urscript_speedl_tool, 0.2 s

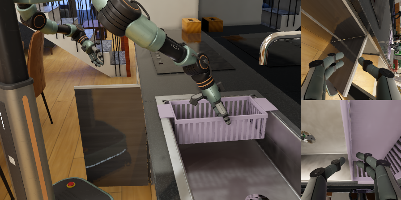R 252 506 1014, 47 88 0, -7 4 100, 26, tips 0 -22 146, 12 21 147, -12 21 147. L -304 476 1740, 60 68 -42, 35 -70 -62, 35, tips 0 26 145, 12 -25 147, -12 -26 147. Camera 1086, -2 39 92, 100 4 0

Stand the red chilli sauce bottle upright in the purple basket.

speedl(in_tool([-0.022, -0.009, -0.058, 0.00, 0.00, 0.00]), a=5) # right
rq_move(202) # right
set_thumb([0.000, 0.000, 0.000]) # right
set_index([0.000, 0.000, 0.000]) # right
set_middle([0.000, 0.000, 0.000]) # right
speedl(in_tool([0.000, 0.000, 0.000, 0.00, 0.00, 0.00]), a=5) # left
rq_move(185) # left
set_thumb([0.000, 0.000, 0.000]) # left
set_index([0.000, 0.000, 0.000]) # left
set_middle([0.000, 0.000, 0.000]) # left
